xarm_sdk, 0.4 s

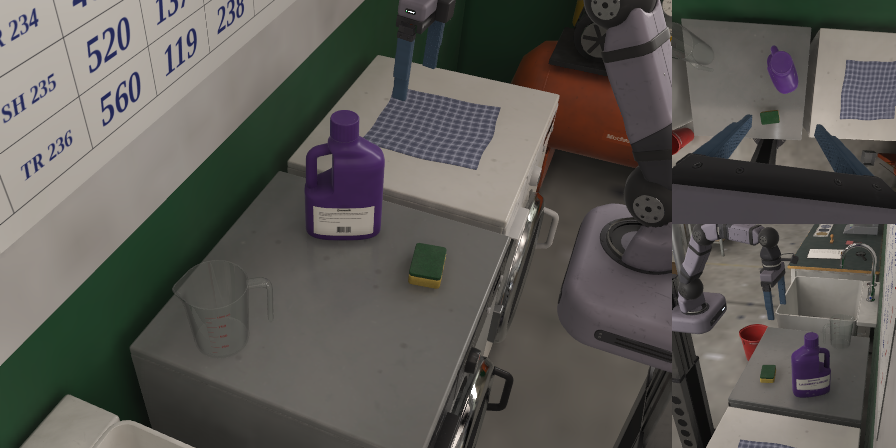R 500 -142 402, 6 -1 -100, -9 -100 1, 116. Camera 162 959 1053, 31 -69 -66, -91 -41 1
arm.set_servo_cartesian([500.4, -142.2, 402.4, 179.6, -3.4, -5.3])
arm.set_gripper_position(773)

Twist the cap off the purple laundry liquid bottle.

arm.set_servo_cartesian([581.4, -132.4, 357.0, 179.8, -7.9, -10.6])
arm.set_gripper_position(753)
